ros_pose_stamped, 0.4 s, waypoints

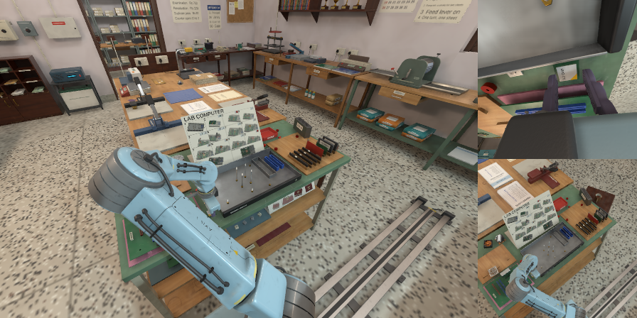R 501 -14 25, 1 -1 -100, -100 0 -1, 36. Base. Camera 13 139 667, 67 -41 -62, -52 -85 0
pose: {position: {x: 0.5012, y: -0.0144, z: 0.0247}, orientation: {x: 0.705, y: -0.709, z: 0.005, w: 0.002}}
gripper: {position: 0.0358}
base: {forward: 0.0000, left: 0.0000, turn_left: 0.000}

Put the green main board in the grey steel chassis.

pose: {position: {x: 0.5093, y: -0.0010, z: 0.0993}, orientation: {x: 0.786, y: -0.618, z: 0.002, w: 0.002}}
gripper: {position: 0.0320}
